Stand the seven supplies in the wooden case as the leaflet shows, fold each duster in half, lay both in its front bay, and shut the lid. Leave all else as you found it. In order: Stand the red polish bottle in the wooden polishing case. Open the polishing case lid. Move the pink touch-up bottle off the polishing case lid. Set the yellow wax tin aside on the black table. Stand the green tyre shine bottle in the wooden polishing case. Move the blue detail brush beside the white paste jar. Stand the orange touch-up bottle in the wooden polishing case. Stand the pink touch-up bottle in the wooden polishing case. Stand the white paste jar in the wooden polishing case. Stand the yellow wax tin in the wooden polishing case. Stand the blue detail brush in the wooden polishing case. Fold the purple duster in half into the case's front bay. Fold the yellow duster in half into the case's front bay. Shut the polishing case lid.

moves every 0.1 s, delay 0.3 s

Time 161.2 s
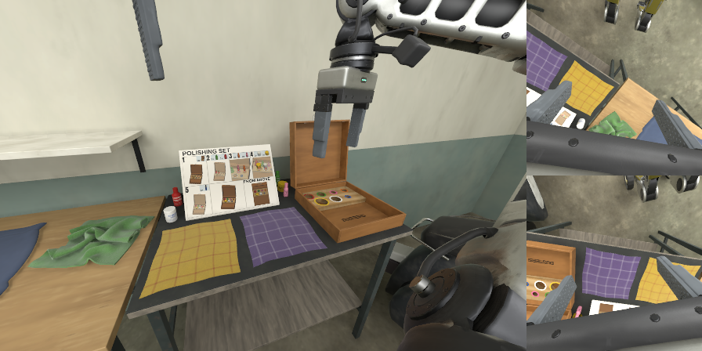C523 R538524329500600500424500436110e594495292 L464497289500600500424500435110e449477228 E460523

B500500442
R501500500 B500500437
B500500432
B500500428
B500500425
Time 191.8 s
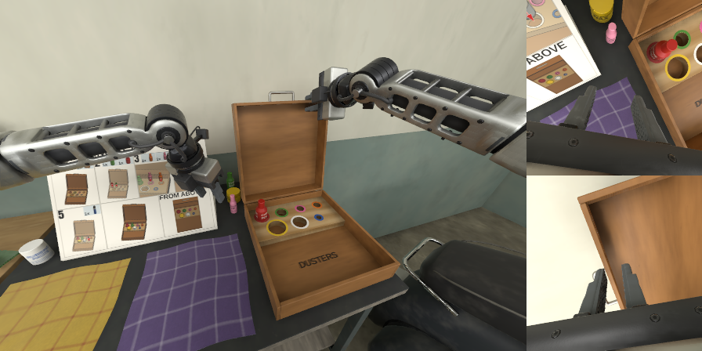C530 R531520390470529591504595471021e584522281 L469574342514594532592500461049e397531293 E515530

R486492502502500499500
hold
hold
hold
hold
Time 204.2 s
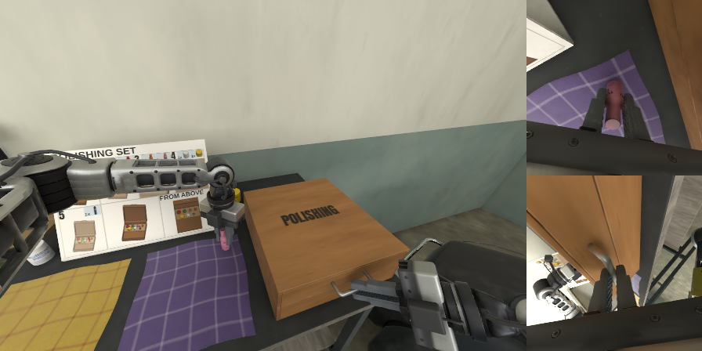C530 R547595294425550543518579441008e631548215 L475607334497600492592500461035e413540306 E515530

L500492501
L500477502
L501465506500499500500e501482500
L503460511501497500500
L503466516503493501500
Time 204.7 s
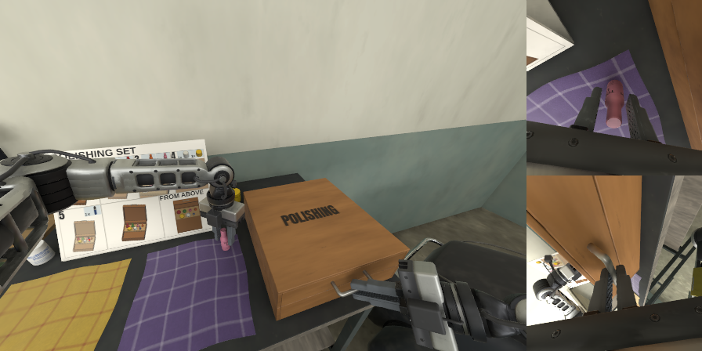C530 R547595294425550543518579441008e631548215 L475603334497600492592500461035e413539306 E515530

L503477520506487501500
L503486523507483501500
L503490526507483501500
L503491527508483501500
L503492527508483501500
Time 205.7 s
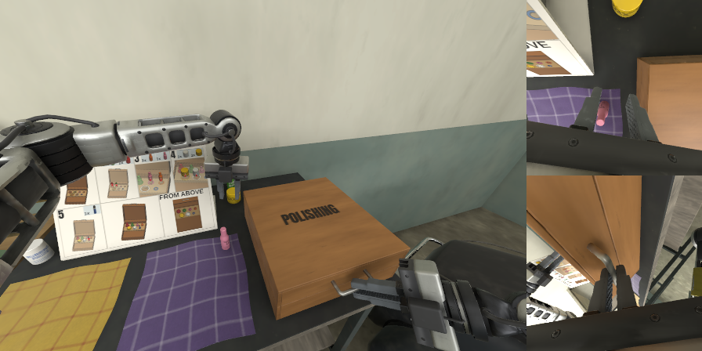C530 R547594294425550543518579441008e631548215 L478582357493599511599506508035e423528310 E515530

L502491527508483501500
L502492526508483501500
L501495525508483501500
L499503524507485501500
L497514524505488500500
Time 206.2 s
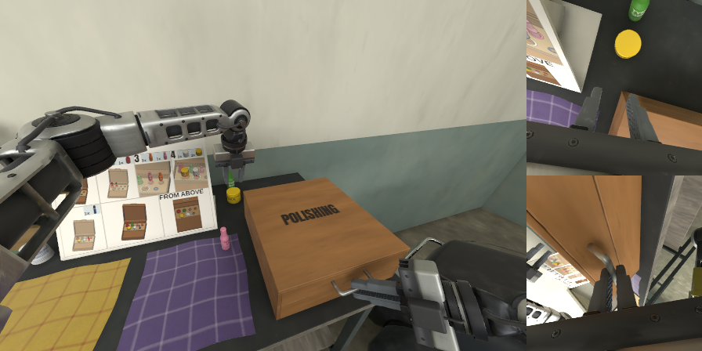C530 R547594294425550543518579441008e631548215 L479577371486597522591504541035e433526313 E515530

L495523522503493500500
L494528515
L495523508501500500500
L497511504501500500500
L499502501
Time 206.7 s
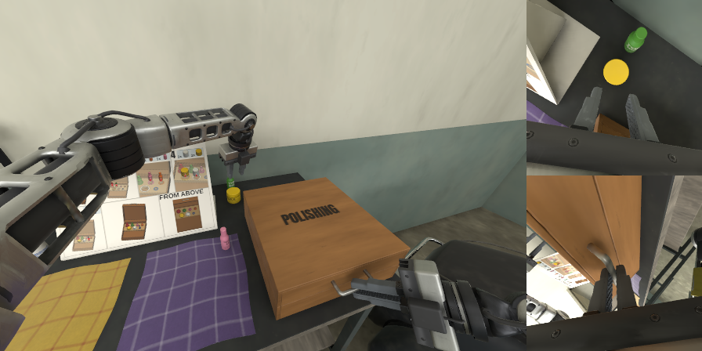C530 R547594294425550543518579441008e631548215 L477583384480594527580500560035e441531315 E515530

hold
hold
L498512504500500500540
L496524507500500500540
L494531508500500500532
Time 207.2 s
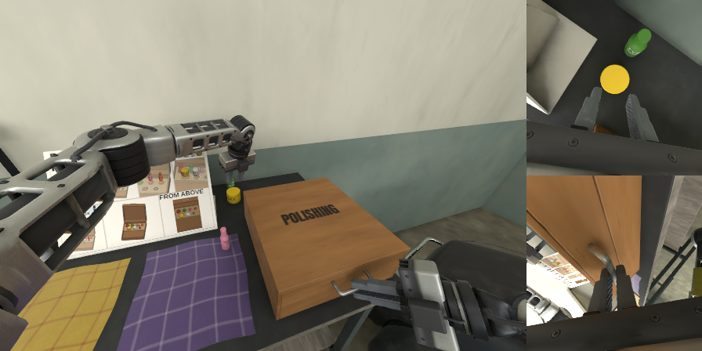C530 R547594294425550543518579441008e631548215 L476587385480594527580500560035e441532315 E515530

L494531509
L494529508
L495524507
L497514504
hold
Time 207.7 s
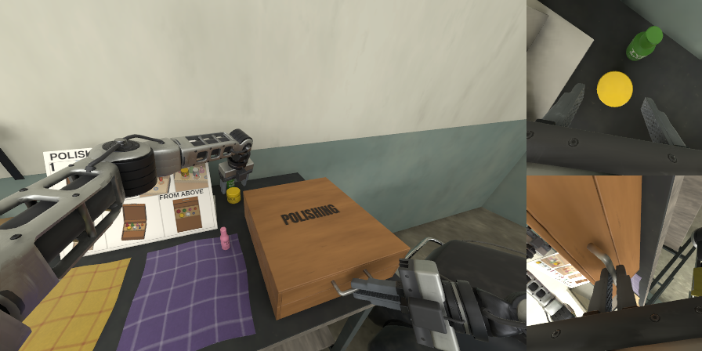C530 R547594294425550543518579441008e631548215 L473603389480594527580500560078e444540316 E515530

hold
L500500501
hold
L500500500500500500460
L500500500500500500460
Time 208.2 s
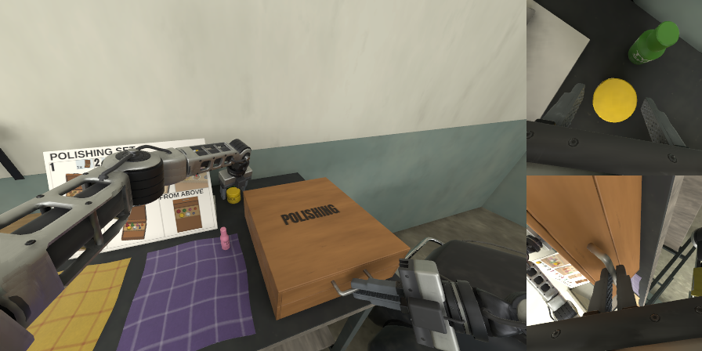C530 R547594294425550543518579441008e631548215 L472606390480594527580500560078e446542316 E515530

L500500500500500500460
L500500500500500500490
L500492500500500500490
L500477500500500500490
L501461498
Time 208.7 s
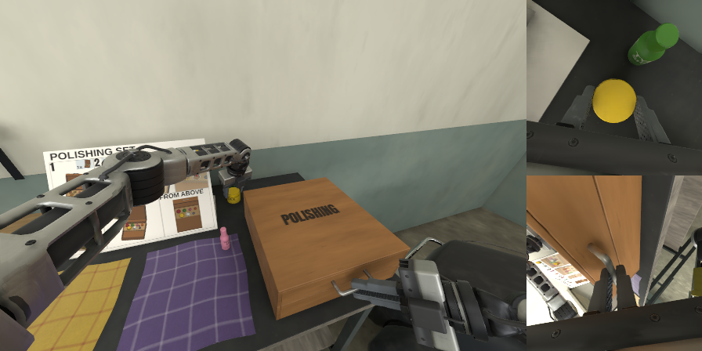C530 R547594294425550543518579441008e631548215 L472606391480594527580500560053e446542316 E515530

L501451495
L501452485
L502459469e472472494
L501468458
L501475452499499500500
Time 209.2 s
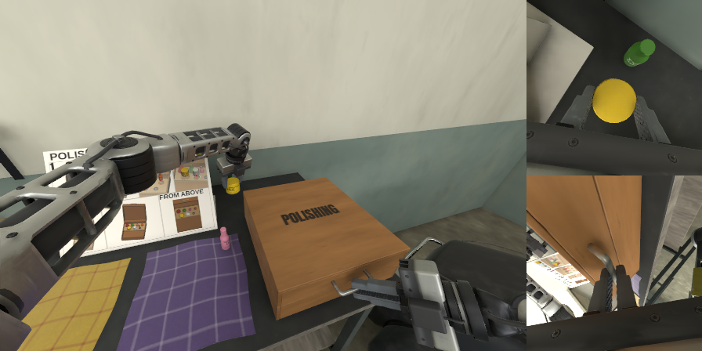C530 R547594294425550543518579441008e631548215 L473588389480594528580499560053e440532315 E515530

L496484450499500500500
L486495450499502500500
L476507454499504500500
L469518460499506500500
L467523462499505500500
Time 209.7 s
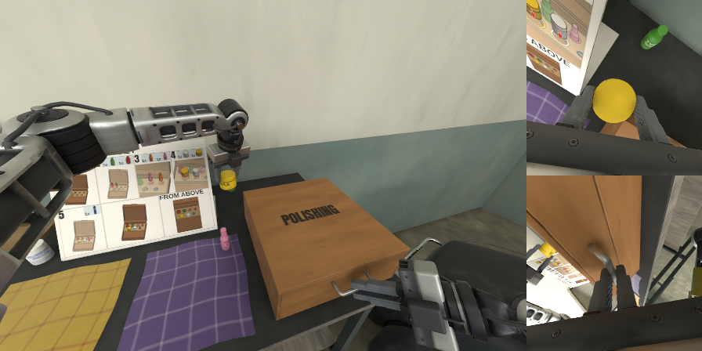C530 R547594294425550543518579441008e631548215 L471575362480594528581499559053e420524308 E515530

L469521459
L474518456499498500500e470507475
L480517453499493501500
L487522460499493501500
L492533475499496500500
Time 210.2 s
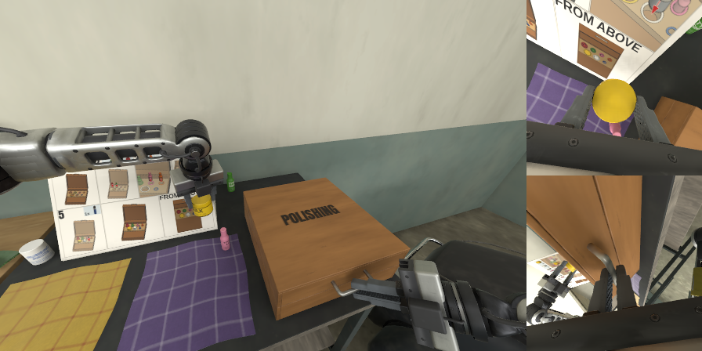C530 R547594294425550543518579441008e631548215 L456583342482594529584499554053e398529295 E515530

L496537488
L499535495
L500527499
L500516500
L501508500
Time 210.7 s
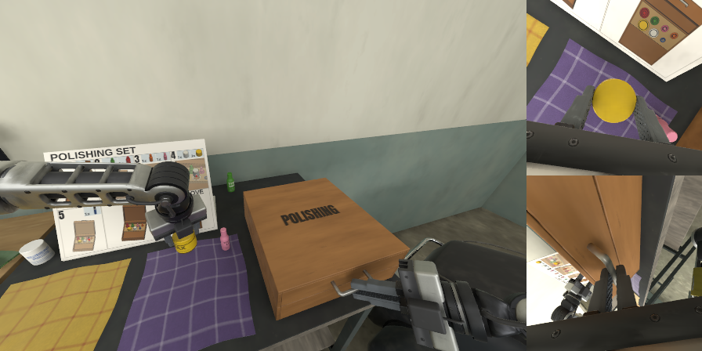C530 R547594294425549543518579441008e631548215 L450599327480594527580500560053e394536291 E515530

L500505500
hold
hold
hold
L501500500500500500511
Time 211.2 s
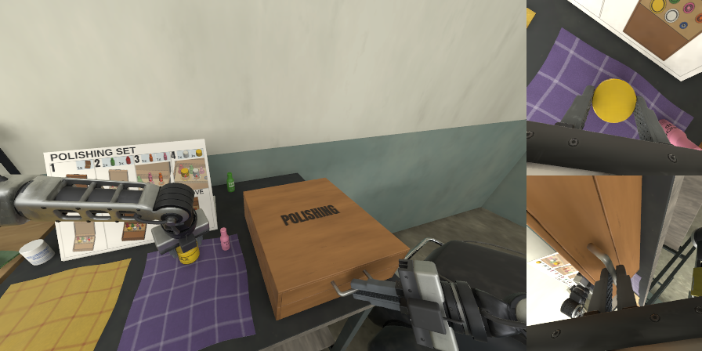C530 R547594294425550543518579441008e631548215 L450606327480594527580500560053e394538291 E515530

hold
hold
hold
hold
hold
L501492498
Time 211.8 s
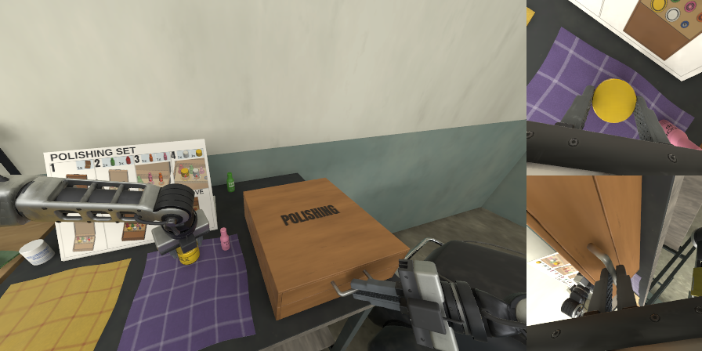C530 R547594294425550543518579441008e631548215 L450606327480594527580500560064e394538292 E515530

L504479494e499490499
L508467497501500501500e503485503
L513460506502501502500
L515464521503501503500
L514475539505501503500
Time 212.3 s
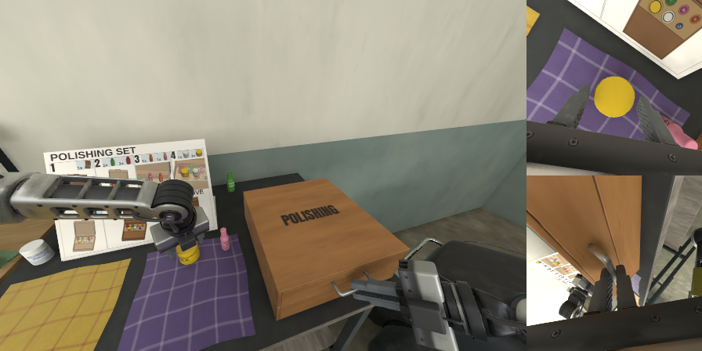C530 R547595294425550543518579441008e631548215 L452598325479594528580500560064e395534292 E515530

L516484549507502504500
L521485551509503505500e533489523
L526484548511504507500
L531482545513506508500
L530486545512507508500
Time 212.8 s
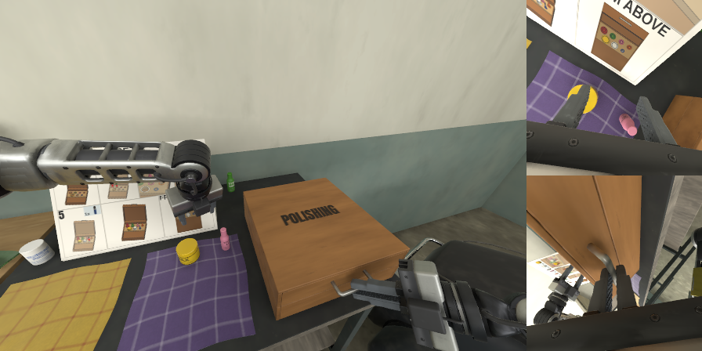C530 R547594294425550543518579441008e631548215 L460585343475590537581499558064e408528302 E515530

L524493549510506506500
L517501553509505505500
L511507555508504504500
L504514553506504503500e524511508
L496523549504503502500e520513506
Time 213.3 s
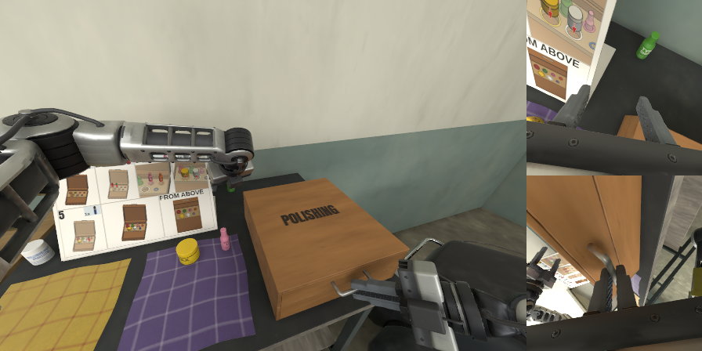C530 R547595294425550543518579441008e631548215 L475578369469577556587500550064e427526312 E515530

L491528540
L489527529
L491519518
L496509508
hold
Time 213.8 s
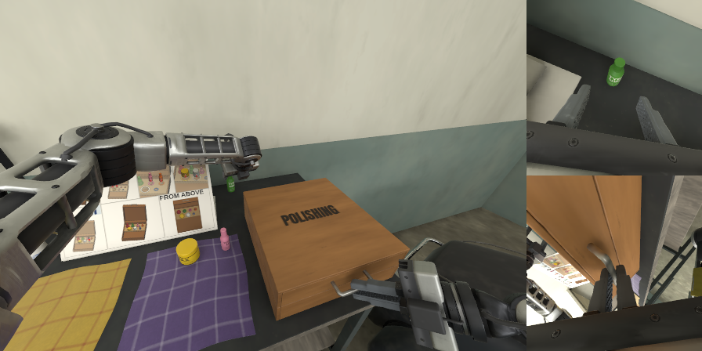C530 R547595294425550543518579441008e631548215 L474589395468571562589500546064e438534315 E515530

hold
L495510508500500500492
L491520515
L490525519
L490524520
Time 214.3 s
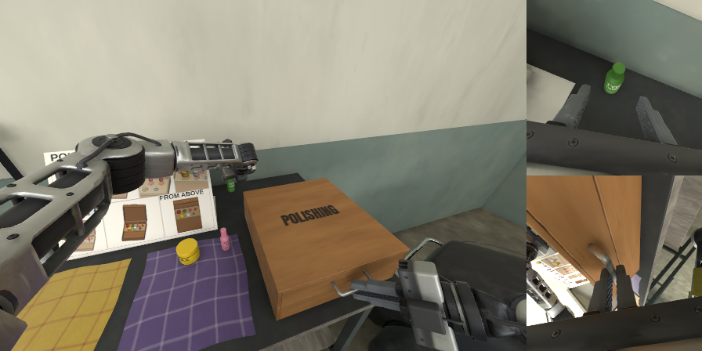C530 R547595294425550543518579441008e631548215 L472592398468571563589500546064e440537315 E515530

L491522519
L492519517
L495511510
hold
hold
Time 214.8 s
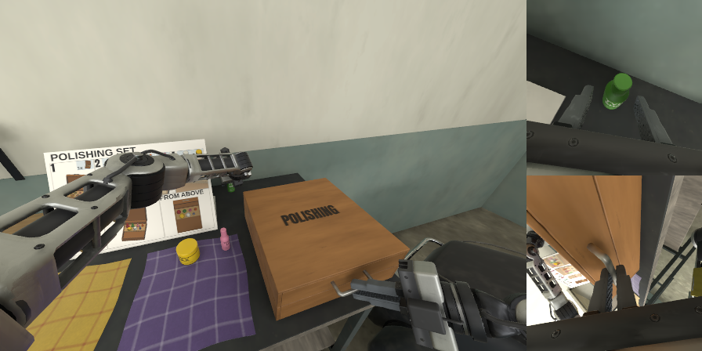C530 R547595294425550544518579441008e631548215 L466605409468571562589500546056e448546315 E515530

hold
L500500500500500501460
L500500500500500500460
L501500500500500500465
hold
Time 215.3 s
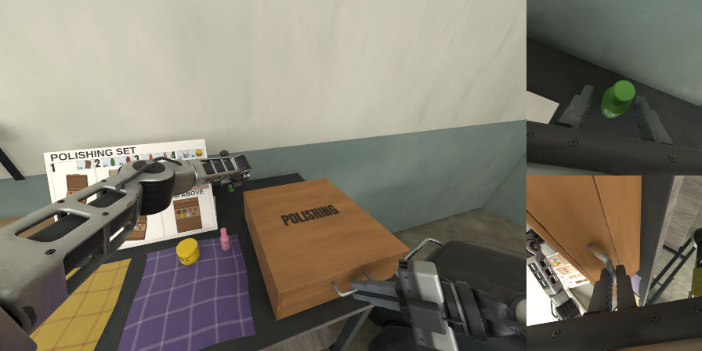C530 R547595294425550543518579441008e631548215 L466606410468571563589500546036e449547315 E515530

L500498500
L500485500
L500469500
L501456498
L503451494
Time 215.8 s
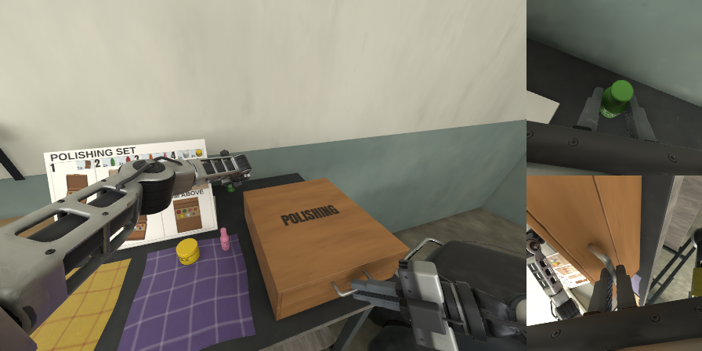C530 R547595294425550543518579441008e631548215 L466604410468571563589500546031e448546315 E515530

L509457480500497500500
L515469465500494500500
L516482455500492500500
L513490449500493500500e487484497
L506492447499499500500
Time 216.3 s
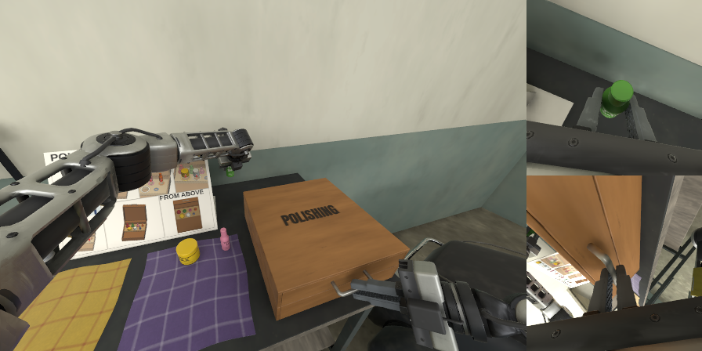C530 R547595294425550543518579441008e631548215 L470581401466571562587500549030e440532315 E515530

L499491447499506500500
L492491448499509500500
L489491449499510500500
L486490449499510500500
L483490450500509500500e463493478
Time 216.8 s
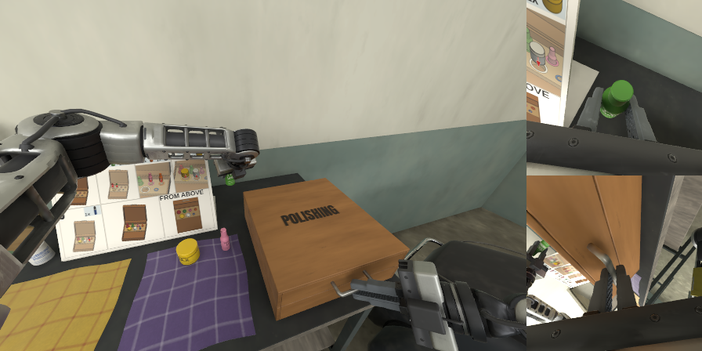C530 R547595294425550543518579441008e631548215 L472575372468570563589499546030e424525310 E515530

L477491453500508500500
L472493458499506501500
L476502470499504500500
L484509482499502500500
L492509492
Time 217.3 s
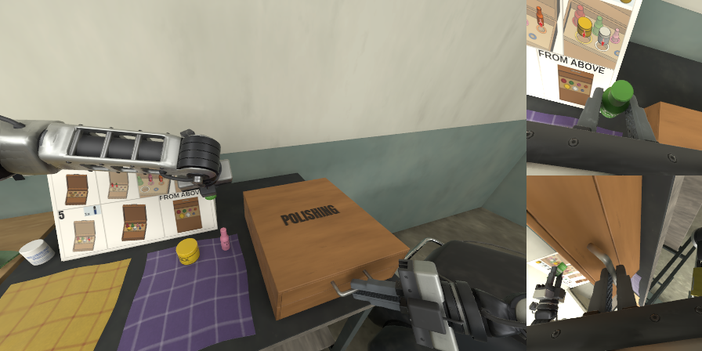C530 R547594294425549543518579441008e631548215 L460570345479570568595500530030e402523297 E515530

hold
L500501500
hold
R501498502
R501492502501501500500
R501484503502502499500
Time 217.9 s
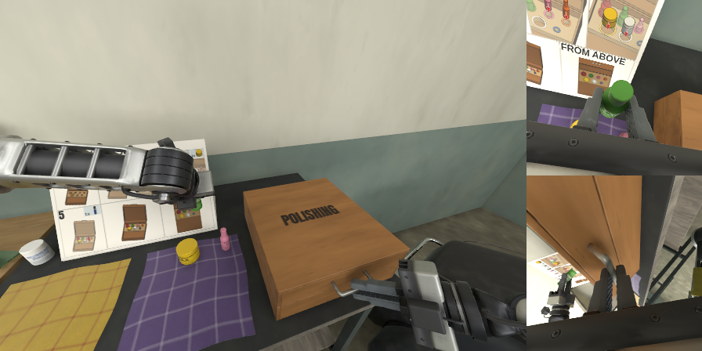C530 R547594294425549543518579441008e631548215 L457572341479571568596500529030e397526293 E515530

R500475505503503499500
R500467507504504499500
R498458511505505499500
R497452515505506499500
R496450518505506499500e500488513
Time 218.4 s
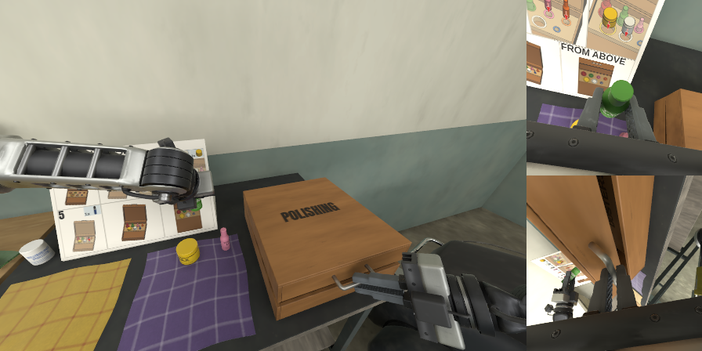C530 R547584296427550547518580443008e631545214 L457572341479571568596500529030e397526293 E515530

R495451521506506499500e498487520
R494452524506506499500e498488524
R494454527505506499500e496489529
R493456529505506499500e493487533
R492458531506506499500e491485534
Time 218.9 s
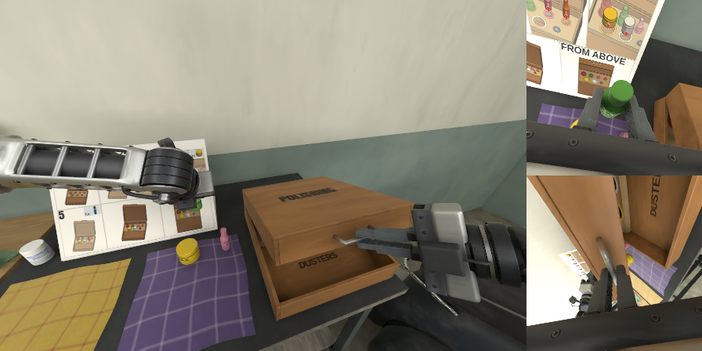C530 R544559305434547558516585449008e631539222 L457572341479571568596500529030e397526293 E515530

R491460534506506499500e489484535
R491463536505506499500e487485535
R490466537505505499500e483483535
R490468539505505499500
R489471541506506499500
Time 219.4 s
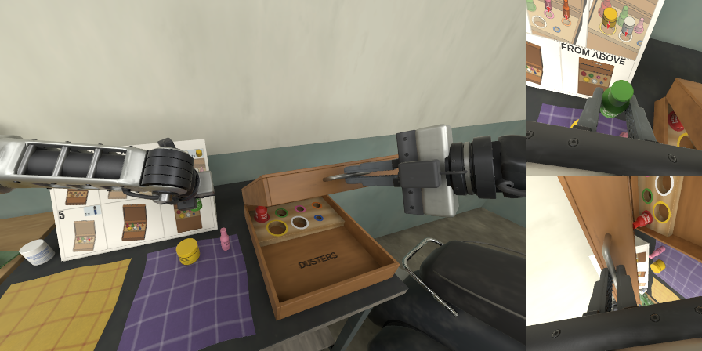C530 R540538321441544568514588455008e626531241 L457572341479571568596500529030e397526293 E515530

R488473543506506499500
R488476544505506499500
R487479545505506499500
R487482546506506499500e470489527
R487485546506505499500e468490526
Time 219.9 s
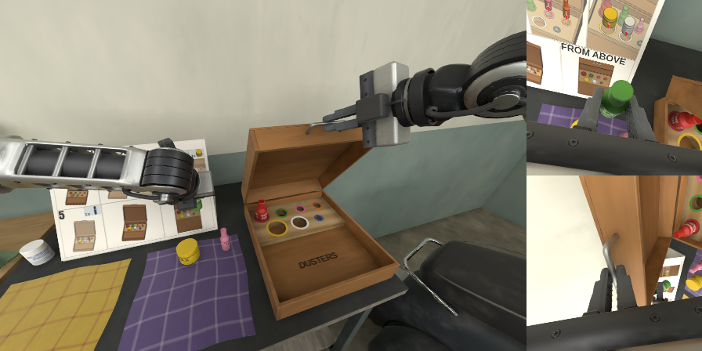C530 R533521346451539578511592461008e613523260 L457572341479571568596500529030e397526293 E515530

R487488547505505499500e466494525
R486490548505506499500e462495524
R486494549506506500500e459500524
R486496547506505500500e457502522
R488499542505505500500e457503519
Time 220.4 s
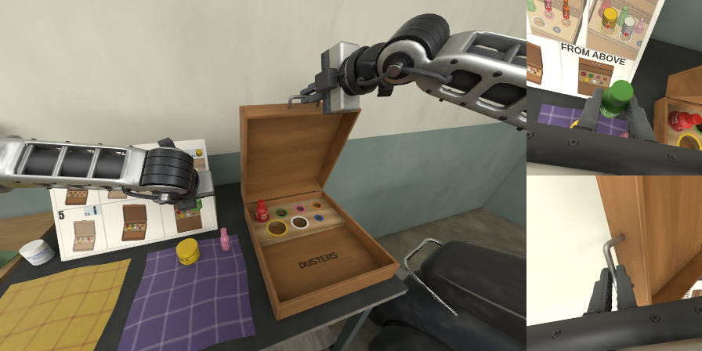C530 R526514369459534585510594467008e594518275 L457572341479571568596500529030e397526293 E515530

R489500537505505500500e458502514
R491501530504503500500
R493500523503502500500
R495499517503502500500
R497499512503502500500
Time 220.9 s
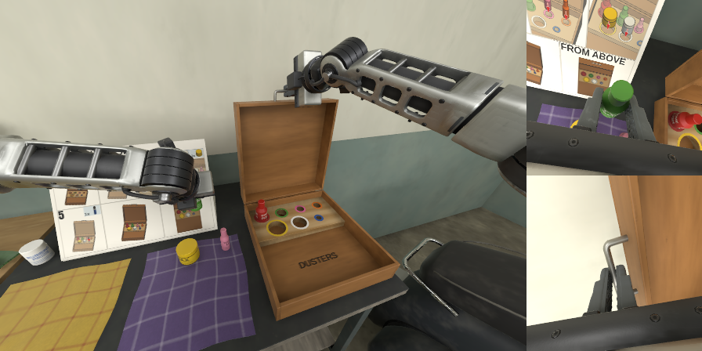C530 R518515394469527591507596474008e570519284 L457572341479571567596500529030e397526293 E515530

R498498507
R499497503
hold
hold
hold
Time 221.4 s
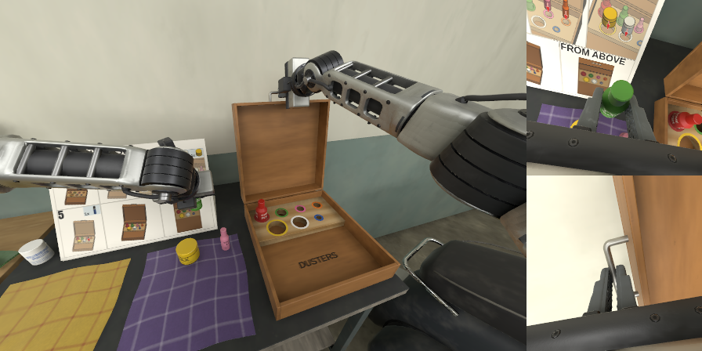C530 R516516400471526592506597475008e560521285 L457572341479571567596500529030e397526293 E515530

R500497500502500500514
hold
hold
hold
R502500493 L506501503
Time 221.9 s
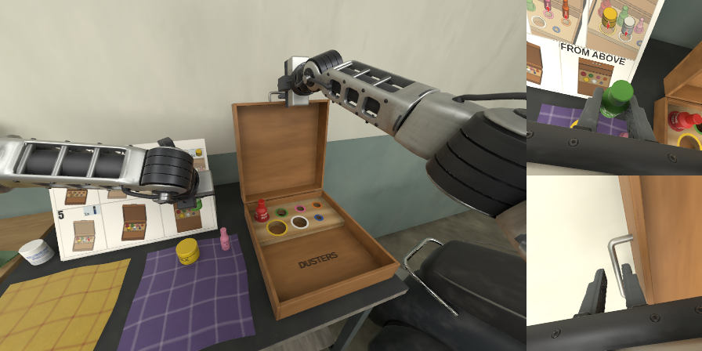C530 R516515400471524593506597477022e560520286 L457572341479571568596500529030e397526293 E515530

R506496480 L518502507
R513494468499500499500 L532503512e532491525
R517495458499499499500 L542504516
R521500454497497496500 L547505518
R525508456494495491500 L548506518
